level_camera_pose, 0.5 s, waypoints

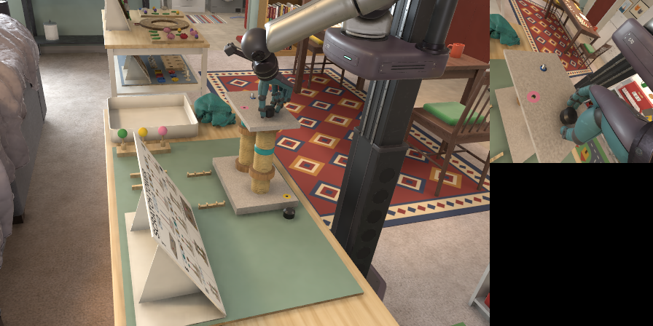R 104 460 1073, 0 100 0, 59 0 80, 44, tips 15 17 124, 24 76 125, 6 77 125, -10 41 62, -22 40 56. Base. Camera 773, 4 51 86, 100 -8 0
R526615518500600500559500580044t500500500i500500500m500500500r500500500l500500500 B500500500

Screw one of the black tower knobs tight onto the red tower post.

R526615518500600500443500582045t500499500r500500504l500500502
